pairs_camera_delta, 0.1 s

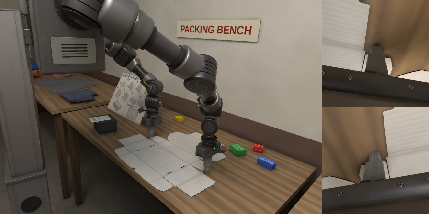R 203 273 1001, 0 96 27, -78 17 -60, 0. L -56 164 1303, -7 93 36, 77 -18 61, 0. Base. Camera 583, 4 -95 -32

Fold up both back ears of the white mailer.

R: position x=-5 y=-13 z=+3 rotation rx=+1.6 ry=-0.3 rz=+1.2 grip=+1 | L: position x=+6 y=-9 z=-10 rotation rx=-1.6 ry=+0.8 rz=-1.0 grip=+1 | base forward=+0 left=+0 turn_left=+0.0
